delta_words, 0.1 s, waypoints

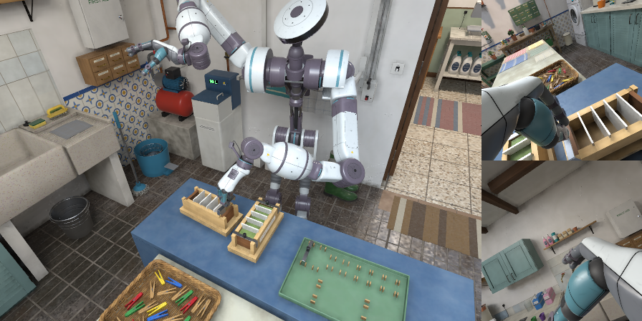R -437 355 1216, -85 30 -44, -53 -39 75, 119, tips 21 -14 152, 30 130 154, 6 130 155. L -106 864 924, -14 98 10, 58 0 81, 1, tips 21 -46 153, 30 -66 154, 5 -69 155. Base. Camera 1024, -3 58 81, 100 5 0

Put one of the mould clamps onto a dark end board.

R left 1 tipaway 0 L left 2 down 3 close 1t499493498i500503499m501505498 B500500500
